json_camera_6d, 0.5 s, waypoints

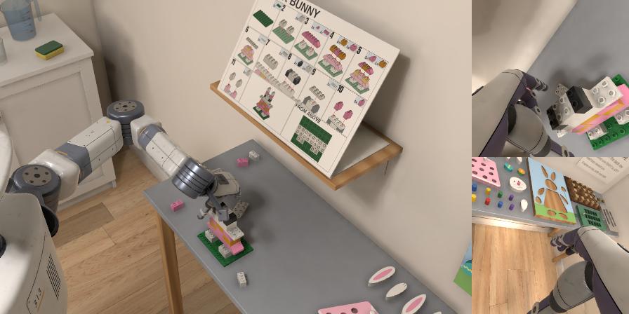R -25 438 887, 0 75 66, 100 -4 4, 96, tips 15 -12 123, 21 106 124, 4 106 125, -13 107 122, -28 104 102. L -42 124 1392, -20 56 81, -79 40 -46, 69, tips 15 10 124, 15 -105 124, 6 -43 74, -10 -41 62, -21 -39 58. Base. Camera 1944, 0 -75 -66
{"right": {"position": [-0.025, 0.438, 0.887], "rotation": [-0.062, -0.663, 0.746, 0.998, -0.043, 0.044], "gripper": 0.096, "thumb": [0.015, -0.012, 0.123], "index": [0.021, 0.106, 0.124], "middle": [0.004, 0.106, 0.125], "ring": [-0.013, 0.107, 0.122], "little": [-0.028, 0.104, 0.102]}, "left": {"position": [-0.042, 0.124, 1.392], "rotation": [0.578, 0.731, -0.363, -0.792, 0.396, -0.464], "gripper": 0.069, "thumb": [0.015, 0.010, 0.124], "index": [0.015, -0.105, 0.124], "middle": [0.006, -0.043, 0.074], "ring": [-0.010, -0.041, 0.062], "little": [-0.021, -0.039, 0.058]}, "base": [0.000, 0.000, 0.000]}

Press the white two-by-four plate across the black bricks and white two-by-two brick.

{"right": {"position": [-0.025, 0.438, 0.888], "rotation": [-0.062, -0.663, 0.746, 0.998, -0.043, 0.044], "gripper": 0.096, "thumb": [0.015, -0.012, 0.123], "index": [0.021, 0.106, 0.124], "middle": [0.004, 0.106, 0.125], "ring": [-0.013, 0.107, 0.122], "little": [-0.028, 0.104, 0.102]}, "left": {"position": [-0.041, 0.116, 1.399], "rotation": [0.518, 0.748, -0.416, -0.841, 0.354, -0.410], "gripper": 0.047, "thumb": [0.015, -0.006, 0.120], "index": [0.015, -0.091, 0.125], "middle": [0.006, -0.043, 0.074], "ring": [-0.010, -0.040, 0.066], "little": [-0.021, -0.039, 0.059]}, "base": [0.000, 0.000, 0.000]}
